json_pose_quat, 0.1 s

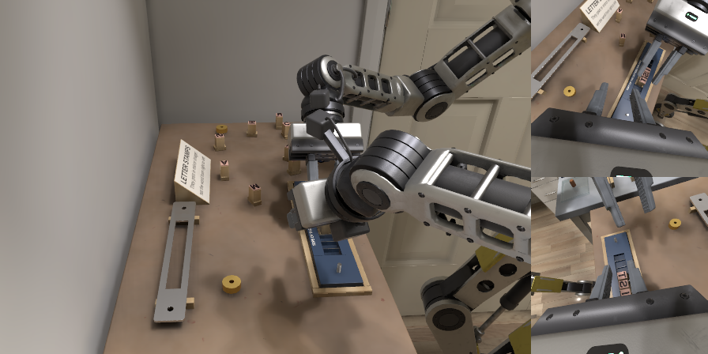R 444 118 69, -14 72 -68, 98 18 0, 28. L 468 205 101, 33 -62 -71, -88 -47 0, 40. Base. Camera 473 725 468, 10 -85 -51, -99 -13 2
{"right": {"position": [0.444, 0.118, 0.069], "rotation": [0.309, -0.586, -0.704, -0.256], "gripper": 0.028}, "left": {"position": [0.468, 0.205, 0.101], "rotation": [0.193, 0.794, -0.477, 0.325], "gripper": 0.040}, "base": [0.000, 0.000, 0.000]}

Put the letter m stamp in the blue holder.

{"right": {"position": [0.449, 0.099, 0.080], "rotation": [0.299, -0.611, -0.682, -0.267], "gripper": 0.032}, "left": {"position": [0.482, 0.182, 0.097], "rotation": [0.154, 0.847, -0.380, 0.339]}}
